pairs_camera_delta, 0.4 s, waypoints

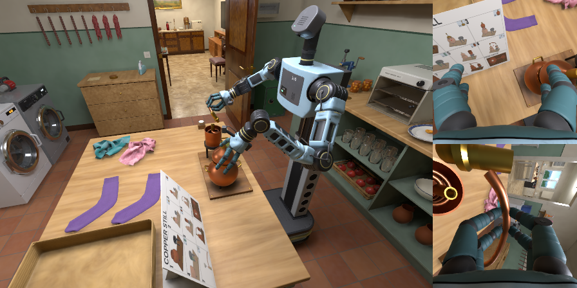R -39 -223 1197, -88 46 11, -41 -63 -66, 8, tips 18 -12 130, 19 12 130, -19 12 131, -19 -12 131. L 28 57 842, -58 62 53, 12 -57 81, 112, tips 19 74 127, 19 -73 127, -19 -73 127, -19 73 127. Base. Camera 867, -2 -82 -57

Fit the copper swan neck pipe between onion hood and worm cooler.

R: position x=+44 y=+76 z=-116 rotation rx=-4.7 ry=-13.1 rz=+18.6 grip=-8 thumb thumb_x=+0 thumb_y=+21 thumb_z=-11 index index_x=+0 index_y=-31 index_z=-19 middle middle_x=+0 middle_y=-32 middle_z=-19 ring ring_x=+0 ring_y=+30 ring_z=-18 | L: position x=+1 y=+0 z=+0 rotation rx=+0.1 ry=+0.0 rz=+0.1 grip=-1 index index_x=+0 index_y=+0 index_z=+0 middle middle_x=+0 middle_y=+0 middle_z=+0 ring ring_x=+0 ring_y=+0 ring_z=+0 | base forward=+0 left=+0 turn_left=+0.0
